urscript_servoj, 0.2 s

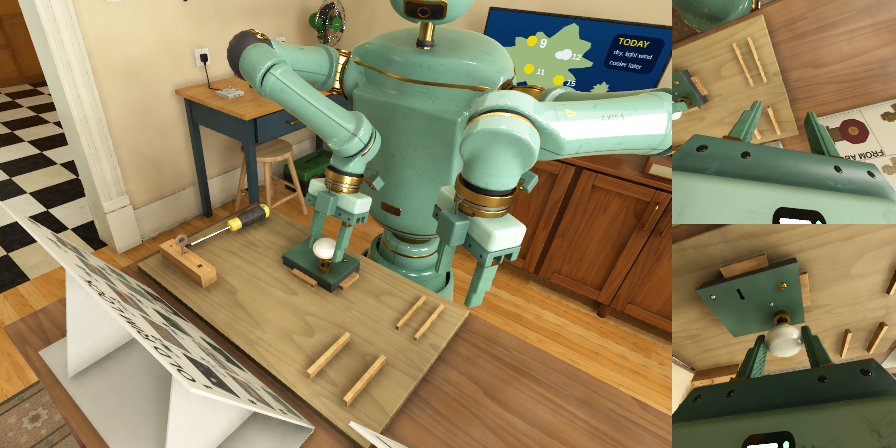R joints 118 2 -108 98 -119 86 -107, 468 50 91, 31 -1 -95, 1 100 -1, 48. L joints 134 53 -117 98 143 -106 43, 502 310 188, 1 -1 -100, 50 86 -1, 60. Torso joints 234. Base. Camera 938 426 551, -66 -50 -56, -62 78 4
servoj([2.0663, 0.0296, -1.8891, 1.7098, -2.0726, 1.5049, -1.8759]) # right
rq_move(144) # right
servoj([2.3443, 0.9249, -2.0351, 1.7050, 2.4880, -1.8448, 0.7513]) # left
rq_move(116) # left
set_torso([0.234])
set_base([0.000, 0.000, 0.0000])

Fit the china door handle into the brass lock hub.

servoj([2.0632, 0.0297, -1.8917, 1.7109, -2.0755, 1.5024, -1.8733]) # right
rq_move(167) # right
set_base([0.000, 0.000, -0.0001])
